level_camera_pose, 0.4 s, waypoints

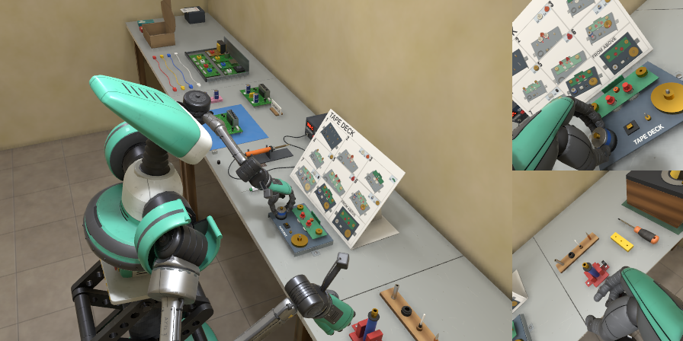R 193 894 702, 0 61 79, 76 52 -40, 13, tips 15 27 124, 15 67 125, 6 43 74, -10 40 66, -22 39 60. L 102 1046 1189, 4 100 3, -92 5 -39, 26, tips 16 -26 124, 24 -67 125, 7 -67 125, -10 -43 56, -22 -42 51. Base. Camera 1096, 1 60 80, 100 -2 0
R548724426500561579576552460013t500500500i500500500m500500500r500500500l500500500 L525761547504600503408505461026t500500500i500500500m500500500r500500500l500500500 B500500500

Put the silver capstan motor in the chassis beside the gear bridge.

Rr500500499 L526759548501600501408502461032t500504500i500497500m500496500
